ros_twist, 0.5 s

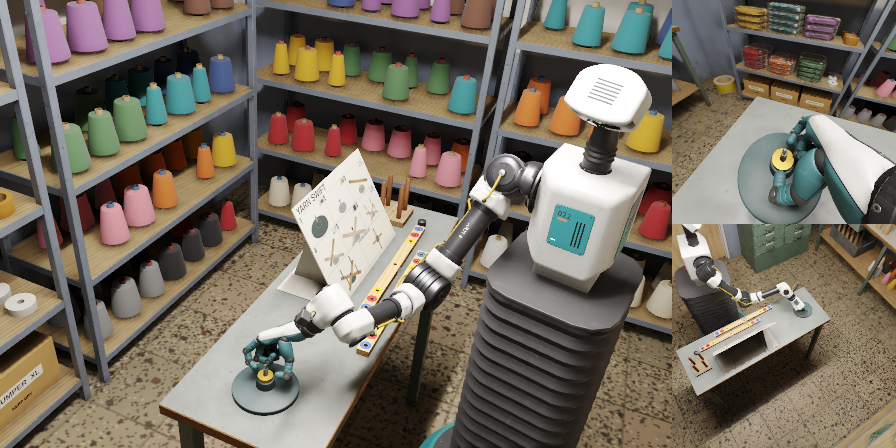R 627 -423 43, 49 11 -86, 20 -98 -1, 27, tips 16 18 106, 16 76 108, 7 44 73, -10 41 64, -22 40 56. Base. Camera 1355 240 1044, -70 -48 -52, -59 80 6

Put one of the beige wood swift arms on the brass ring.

twist: {linear: {x: -0.092, y: 0.045, z: 0.112}, angular: {x: 0.00, y: 0.00, z: 0.00}}
gripper: {position: 0.026}
thumb: {thumb_x: 0.000, thumb_y: 0.000, thumb_z: 0.000}
index: {index_x: 0.000, index_y: 0.000, index_z: 0.000}
middle: {middle_x: 0.000, middle_y: -0.001, middle_z: 0.002}
ring: {ring_x: 0.000, ring_y: 0.000, ring_z: 0.003}
little: {little_x: 0.000, little_y: -0.001, little_z: 0.005}
cmd_vel: {linear: {x: 0.000, y: 0.000}, angular: {z: 0.000}}
